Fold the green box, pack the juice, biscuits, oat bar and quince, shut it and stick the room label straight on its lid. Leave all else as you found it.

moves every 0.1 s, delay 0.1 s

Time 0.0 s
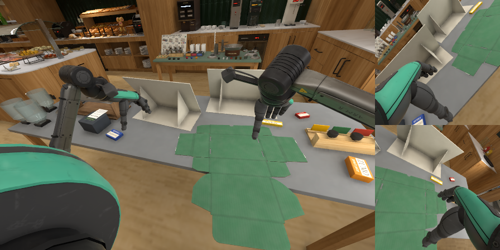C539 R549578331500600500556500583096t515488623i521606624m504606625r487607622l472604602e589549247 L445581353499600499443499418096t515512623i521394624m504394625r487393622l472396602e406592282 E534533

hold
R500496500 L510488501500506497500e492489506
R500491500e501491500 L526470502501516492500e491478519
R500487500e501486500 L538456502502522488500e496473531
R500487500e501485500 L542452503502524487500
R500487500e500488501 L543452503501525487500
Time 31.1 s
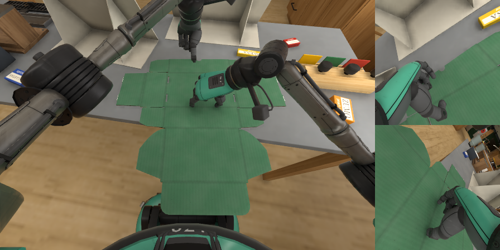C563 R513598311500598522400500501042t513507625i514586627m506544571r490540563l479539557e597580254 L506590358499593463499463407037t515489612i515418613m506456574r490460566l479461560e449550290 E500547

Rt502496500i501505500m500500497r500501498l500500498
Rt502495500i501506500
R501501498t503494500i502507499m500500501r499501501l500500501 L508502505
R502497498m500500502l500500502 L520506514e530480501
R507494499m500500503r500500502 L526511517e543473498
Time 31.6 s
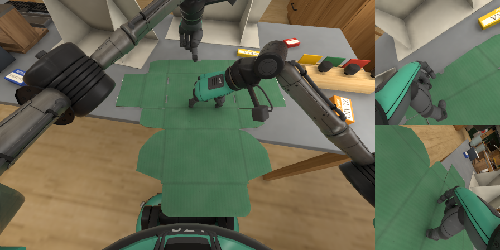C563 R513598310500598521400500501050t514502625i515591626m506544569r490541561l479540555e598579254 L510592360500593462499462407037t515489612i515418613m506456574r490460566l479461560e455547290 E500547

R512493499499500500500t501498500i500502500m500500503r500500502l500500502 L521514515e548474493
R517496498t500497500i500503500m500500505r500500502 L513515509e538484491
R522500497499500499500r500500502l500500502 L505513504e520494494
R518502498i500501500r500500502l500500502 L501509502e506501498
R509501500r500500502 Le500501499
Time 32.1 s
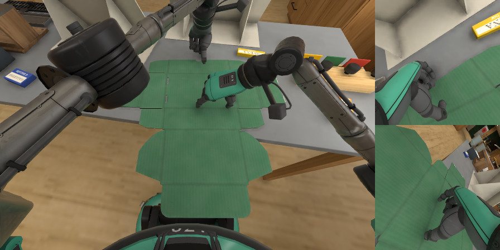C563 R521596310501598520400500501055t515499625i515595626m506544574r490541564l478540558e601577251 L516598364499592462499462408036t515489612i515418613m506456574r490460566l479461560e470540287 E500547

Rr500500502
L499501500
R500500500l501499501 Li499498501
Li499497501
hold
L497500498
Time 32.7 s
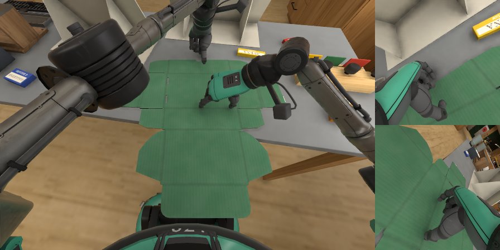C563 R522596310501598520400501501055t515499625i515595626m506544574r490541566l479539560e603577250 L516598364500593463499463407036t515489612i515419613m506456574r490460566l479461560e470540287 E500547

L495499495i500496501
L495500491e470509507
L497500487e473506506
L499501486e477505504
L500501485e481504503
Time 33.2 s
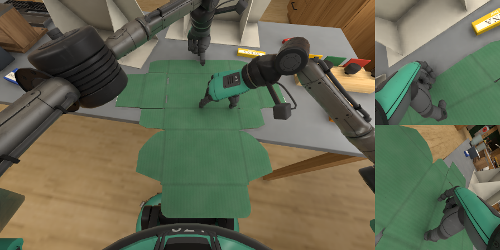C563 R522596310501598520400501501055t515499625i515595626m506544574r490541566l479539560e603577250 L514598360499593463499463407038t515489612i515415614m506456574r490460566l479461560e457543290 E500547

L500502486e483503502
L500502487i500501500e486501501
L500502491
Li500502501
L500501498
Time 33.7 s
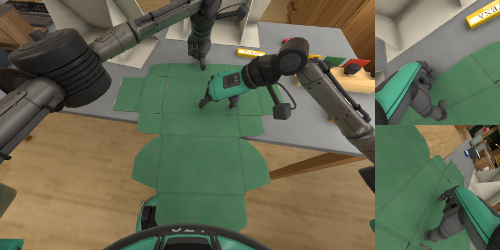C563 R522597310501598520400501501055t515499625i515595626m506544574r490541566l479539560e603577250 L514598355499593463499463407037t515489612i515416613m506456574r490460566l479461560e452544291 E500547

hold
hold
hold
R498507502500501501500
R496513503500502501500
R497511502500502500500
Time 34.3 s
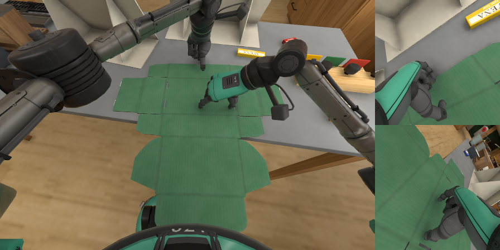C563 R521598311500598520400500502057t515497625i515594626m506544574r490541566l479539560e602577250 L514598355499593463499463407037t515489612i515417614m506456574r490460566l479461560e451544291 E500547

Rt500502500 Li500501500
Rt501503500
Rt501504500i500501500
Li500502500
R500510502t502505500i500502499 Li500502500
R500512502t502506501
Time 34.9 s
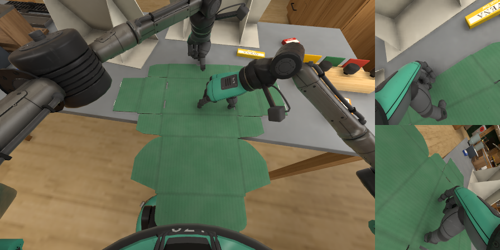C563 R521598311499598521400499503058t514496624i515594625m506544574r490541566l479539560e602578250 L514598355499593463499463407037t515489612i515417614m506456574r490460566l479461560e452544292 E500547

R500513502t502507501
hold
Rt503508501 Li501503500
hold
Rt503509502i501502501 Li501504500
Rt503510502
Rt504510502 L501502500
R500514502t504511501i501503500 L503502498499501499500
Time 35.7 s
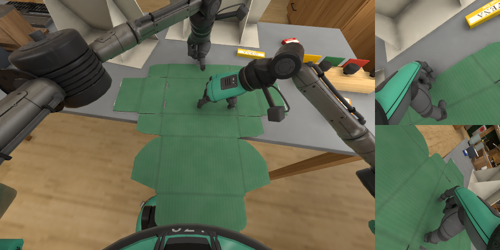C563 R521598311500598521400499503058t514496624i515594626m506544574r490541566l479539560e602578250 L514598355499593463499463407037t515489612i515417614m506456574r490460566l479461560e452544292 E500547

L505502495499502499500
R500514502499501499500t504512501 L506502494499502500500i501505500
L506502495499502500500
Li502509500
Rt504513501 L504502497
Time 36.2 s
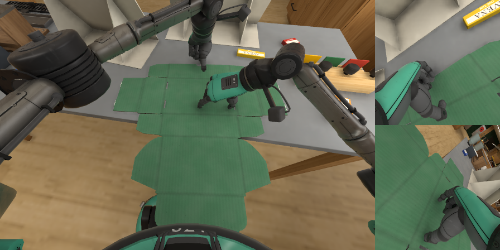C563 R521598311500598521400499503058t514496624i515595626m506544574r490541566l479539560e603578250 L515597354499593464498464407039t515489612i514413613m506456574r490460566l479461560e451545292 E500547

L503500497i502511499
Rt504514502 L503496497i503512499
Ri500503499 L503491496i503514499
Rt504514502 L503485494i503515498
Rt504515502 L503482492i503517498
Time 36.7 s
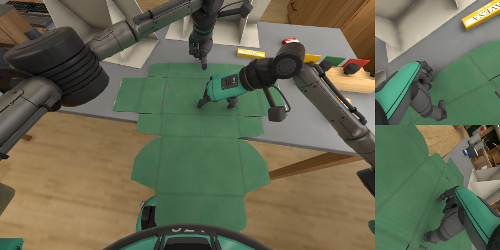C563 R521598311500598521400499503057t515497624i515595625m506544574r490541566l479539560e603578249 L515594353499593464498464407040t515489612i514411614m506456574r490460566l479461560e450543292 E500547

L503480489i503518498
Ri500502500 L503481486i503520497
Rt504515501i500501500 L500483488i499500500
Rt505515501i501500500 L499490494i498491501
Li498490502
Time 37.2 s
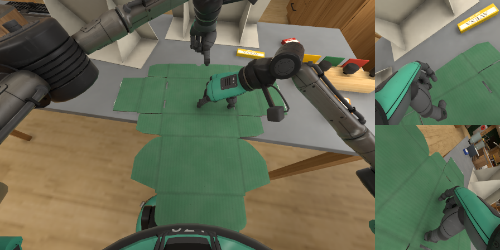C563 R521598311501598522400500503057t514498624i515597625m506544574r490541566l479539560e602578250 L516585348499593464497464407033t515489612i516426612m506456574r490460566l479461560e447542293 E500547

Ri501499500 Li499494501
Rt505516501
hold
Ri501498501
Rt506517501 L500502503
L500502504
Ri501497501
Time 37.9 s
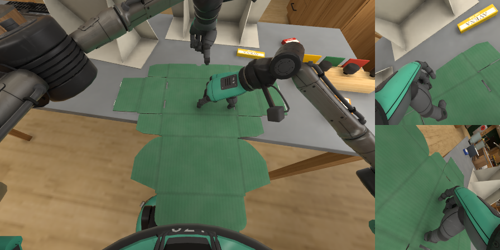C563 R521598311501598522400500503057t515497624i515597625m506544574r490541566l479539560e602578250 L516585348499593463497463407037t515489612i515418614m506456574r490460566l479461560e447541293 E500547

hold
Rt506518501 L499502502
Ri501496501
L499505506
L501516519
Rt506519501i501495501 L502526528499500500500e526496498
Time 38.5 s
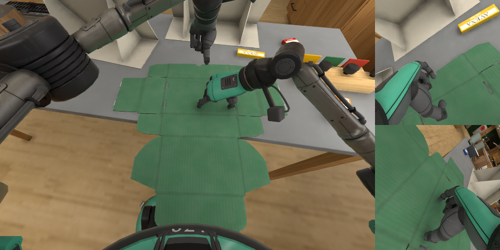C563 R521598311501598522400500503057t515498624i515596625m506544574r490541566l479539560e602578250 L516587351499593463497463407037t515489612i515418614m506456574r490460566l479461560e449541293 E500547

L502529526e526495498
L500524517e517497498
L500519506e504501499
Ri501494501 L500512499e495501500
Rt505519502 L499508495
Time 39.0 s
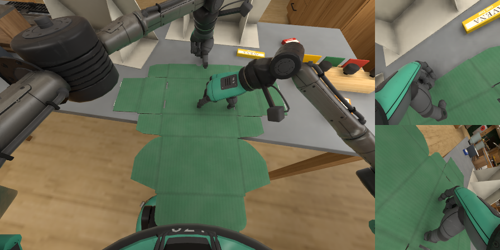C563 R521598311501598522400500503057t515498624i515596625m506544574r490541566l479539560e602578250 L517598357499592462497462408037t515489612i515418614m506456574r490460566l479461560e456540292 E500547

L499504494
Ri501494501 L499503493
L500503494
Ri501494501 L500504496
Ri501493501 L500503497i501505500
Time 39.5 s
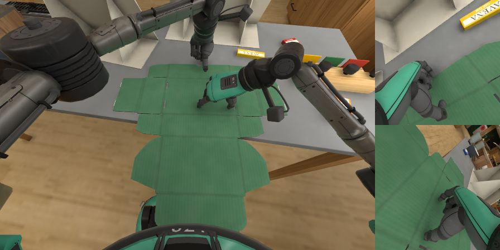C563 R521598311501598522400500503057t515498625i515596625m506544574r490541566l479539560e602578250 L516598354499593464497464407039t515489612i515413613m506456574r490460566l479461560e452541292 E500547

L500501498i501507500
L500498498i501508500
L500493497i500510500
Rt505519501 L500487496i500511500
L500483493i501513499
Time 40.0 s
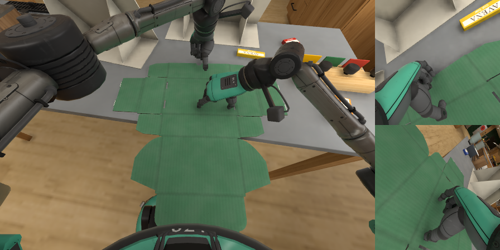C563 R521598311501598521400500503057t515498625i515596625m506544574r490541566l479539560e602578250 L516595353499593463497463407040t515489612i515411614m506456574r490460566l479461560e451540292 E500547

Ri500493501 L501480490i501515499
Ri500492501 L501480487i501517498
L501484486i501518498
L501492489i502519497
Li502520497
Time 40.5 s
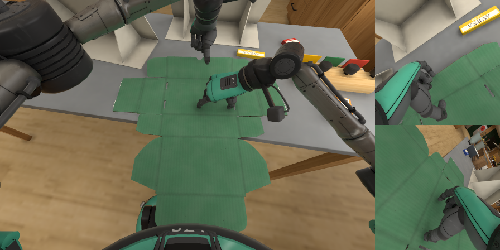C563 R521598311501598521400500503057t515498625i515596625m506544574r490541566l479539560e602578250 L516585349499593464497464407039t515489612i514412613m506456574r490460566l479461560e447536293 E500547

Rt505518501 Li503519497
Ri500492501 L501505496i503518498
L501506496497501500500i502516499
Rt505519501i500492501 Li502513500
L502507495i501510501
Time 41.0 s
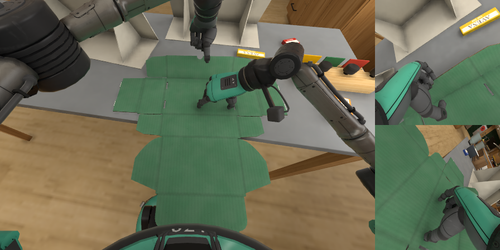C563 R521598311500598521400500503057t515497624i515595625m506544574r490541566l479539560e602578250 L516584350499593464497464407034t515489612i516424611m506456574r490460566l479461560e447536293 E500547

Li501508502
Li501506502
L496512507i501505502
L488518523i501504502
Rt506520501 L479526526i500503502
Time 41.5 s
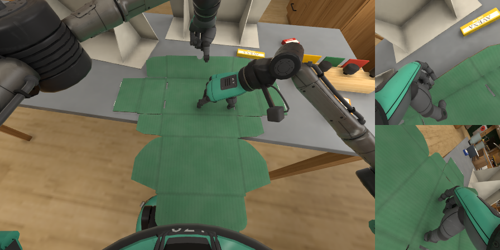C563 R521598311500598521400500503057t514497624i515595625m506544574r490541566l479539560e602578250 L515586352499593464497464407034t515489612i516424613m506456574r490460566l479461560e447536293 E500547

Ri501491502 L475528517i499496501e491508500
L479525503i499492500
L486519492501499500500i499493499
Ri501491501 L494506485
L497492482501500500500
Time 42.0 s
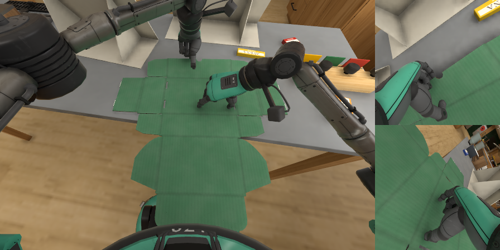C563 R521598311500598521400500503056t515498624i515595626m506544574r490541566l479539560e602578250 L506596353499593463497463407036t515489612i515419614m506456574r490460566l479461560e440541293 E500547

Ri501491501 L497481480i500499500
Rt506519501 L494476477
L489478473
L485484469
Rt506518501 L483494466i500508499m500500501e468497492
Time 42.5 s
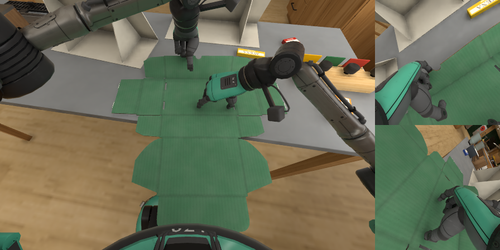C563 R520598311500598521400500503055t515500625i516595626m506544574r490541566l479539560e602578250 L501586340499594465497465406041t515489612i515409614m506457573r490460566l479461560e427538291 E500547

Rt506517501i500491501 L483503466i500512499
Rt506516501 L485510474498500500500i500515499
Rt505514501 L489513487i501518498m500499502
Ri499492500 L489511507i501521498
Rt505512500 L486507526i501523498
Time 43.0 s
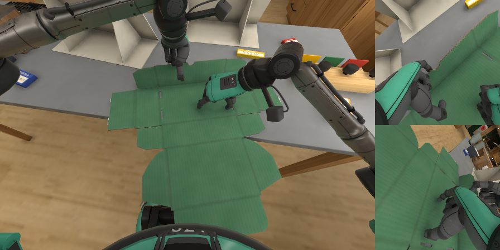C563 R520598311501598521400500503050t516503625i516593626m506544574r490541566l479539560e602578251 L495586333499594467497467406040t515489612i515408613m506458573r490460566l479461560e417538288 E500547

Rt504510500 L479503535494499502500i502523497
Ri499495501 L470498537493499505500i502520496
R502514502t503509501i499496501 L460498531490499508500i501508498
Ri499497501 L453498524488499511500i500502500e508488503
Rt503508501 L464498515491499509500i499492502m500500499
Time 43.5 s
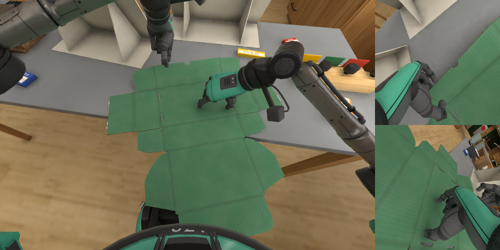C563 R521598311501598521400500503050t516503625i515591626m506544574r490541566l479539560e602578250 L478585347490588453502453412030t515489612i517431611m506456575r490460566l479461560e421536290 E500547

Rt503507501i500498501 L483499508i499488503
Rt502506501i499499500 L497502503499500501500i499489502
Ri499500500
Rt502504500i500501499
hold
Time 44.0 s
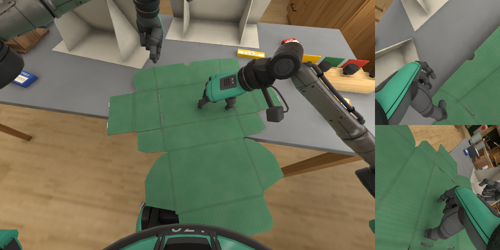C563 R521598311501598521400501503050t516503625i514592626m506544574r490541566l479539560e602578250 L474584348487586450504450413036t515489612i515418613m506456574r490460566l479461560e422534290 E500547

Rt502503500i501502500
Rt501502500 L501502502
Ri501502500
Rt501501501i501503500 L501502502
Rt500500501
Rt500499501i500504500
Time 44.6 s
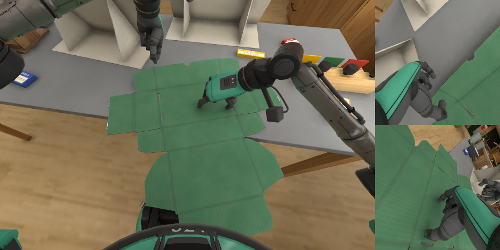C563 R521598311501598521400500503050t516503625i515592626m506544574r490541566l479539560e602578250 L474585348487586450504450413036t515489612i515418613m506456574r490460566l479461560e422534290 E500547

Rt500498500 L497505502499500501500
Ri501506499 L489514501496500503500
Rt500497500i501504499 L482519496494499504500
L484512483
Rt499496500 L490502470499500500500
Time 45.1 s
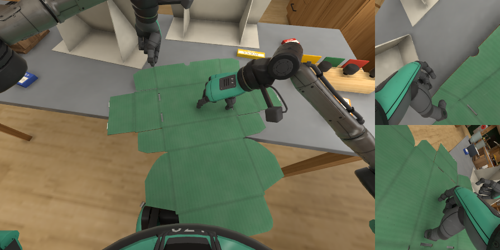C563 R520598311502598521400501504053t516502625i515596625m506544574r490541566l479539560e602578250 L469589346484583446507446416036t515489612i515418613m506456574r490460566l479461560e419537289 E500547

R503515502t499496499 L498496464501500497500
Ri501501500 L505496463502500494500
Rt499495499 L513498465505501492500e472502484
L520502467508502491500e476502485
Ri501501500 L529507467511502491500
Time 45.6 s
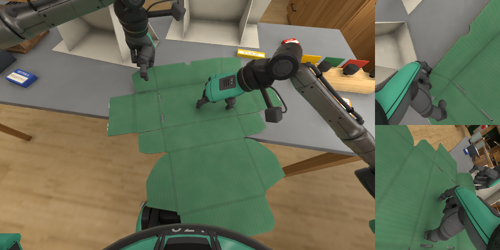C563 R520599311501598521400500504056t515499624i515595625m506544574r490541566l479539560e603578250 L469586330491588453503454412038t515489612i514414614m507456574r490460566l479461560e403537281 E500547

L536513471511503492500i502506500m499500501
L542517482510503494500i502508499
Rt500501500 L541515500508503497500i501506500
L536510516505502499500i500502500m499499503
Rt500501500i502500500 L529509523502501500500i500499500
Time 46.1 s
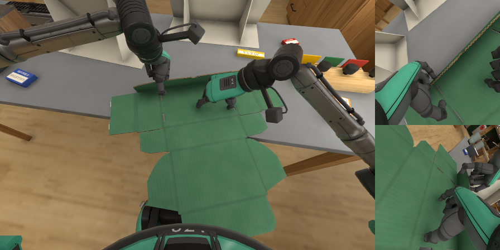C563 R520598311501598521400500504058t515497624i514596625m506544574r490541566l479539560e602578250 L486589323499597475497474403035t515489612i516420613m506457573r490460566l479461560e406540282 E500547

Rt500502500 L522511525m500499503
Ri502499501 L515510522i500498500e517500509
Rt500503501 L506505511
Ri502498501 L497498498
Rt500503501 L489488486
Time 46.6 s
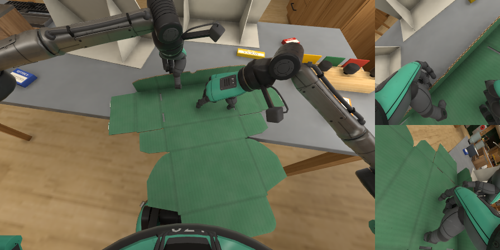C563 R520598311501598521400500504058t515497624i515597625m506544574r490541566l479539560e602578250 L493592330499597475497475403037t515489612i516418613m506455576r490460566l479461560e413540286 E500547

L484477479
Rt499504501i502498501 L482466479m500501499
Rt499505501 L485464485m500501499
L492477493i500502500m500501499
Rt499506501i502497500 L497492499499500500500
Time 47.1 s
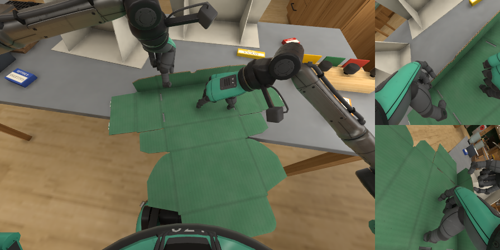C563 R520598311500598521400500504058t515496624i515596626m506544574r490541566l479539560e602578250 L486577321499597476497476403037t515489612i515417613m506456575r490460566l479461560e404535282 E500547

hold
L500502503
Rt500507501
Ri502496501
R503514502499499501500t500508501 L500508502500500500500
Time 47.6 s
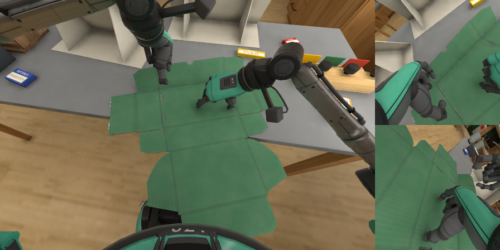C563 R520598311501598521400500504058t515497624i515596625m506544574r490541566l479539560e602578250 L485577321499597475497475403036t515489612i515418613m506457575r490460566l479461560e404535281 E500547

R503512502499498503500t499508501 L497528500502500500500e494508495
R503510502499498504500i501495501 L494546499503500500500e491515492
R503509502499498506500t499509501i501495501 L495549500e493518493
R503507503500498507500 L497540502501500500500e497516495
Ri500501500 L499527507e500510498
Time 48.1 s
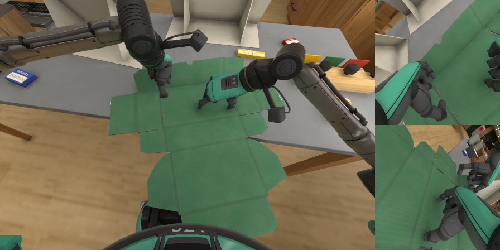C563 R521598310498598521400497503055t515498624i516592626m506544574r490541566l479539560e604577248 L483593320499598478497478402036t515489612i515418613m506457575r490460566l479461560e401542279 E500547

Rt499508501i499503500 L500515511
L502507513
R501509502499499503500 L504503514
L506502515
L507502515i500497500
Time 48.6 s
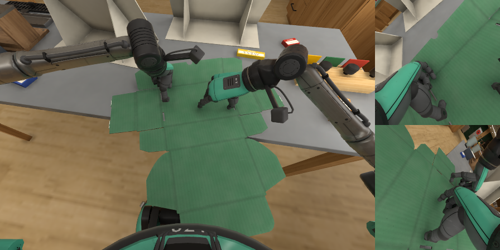C563 R521598311496598521400496503055t514499624i515594626m506544574r490541566l479539560e604578248 L484598326499598479497479402035t515489612i515420613m506457575r490460566l479461560e404544280 E500547

R500509502 L508502515
Rt502507501 L508500513i499496500
L507495510i499495501
Rt503507501 L505485509
L503468514i500496501
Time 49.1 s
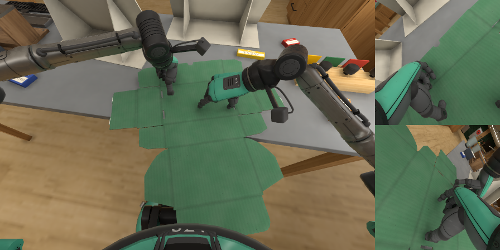C563 R521598311496598521400496502055t513499624i515594626m506544574r490541566l479539560e604578248 L488597331499598479497479402036t515489612i515417614m506457575r490460566l479461560e408543283 E500547

Rt504506501 L498458520498499501500i500499500e508479507
L487463526493499504500i501502499
L476474530487498506500
Rt504506501 L470486531484498508500i500502500
L468493530483498509500
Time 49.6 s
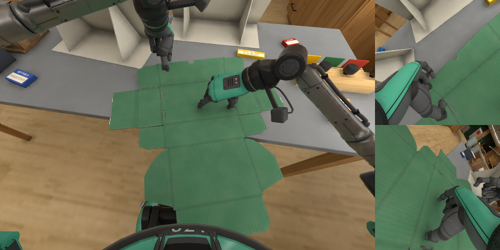C563 R521598311496598521400496502055t513499624i515594626m506544574r490541566l479539560e604578248 L483581340495595470499470405037t515489612i515417613m506457575r490460566l479461560e413535286 E500547

Rt505506501 L467496529483498509500
L470497525484498508500
L482498515491498505500
Rt505506501 L494500506
Rt505506501
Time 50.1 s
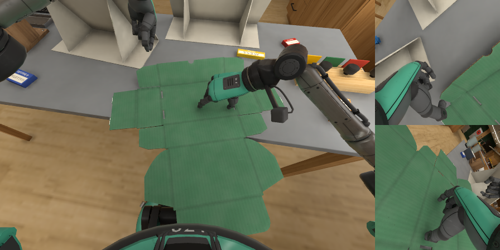C563 R521598311496598521400496502055t514499624i515594626m506544574r490541566l479539560e604578248 L469577351485582445508445417036t515489612i515418614m506457575r490460566l479461560e426531291 E500547

L500501501
R500508501499499503500 L505502500501499499500
R500505500499497502500t506506501 L520503497505497496500
R500503499499495501500 L535504494509494493500e495503499
R500503497499493500500 L542504492511493492500
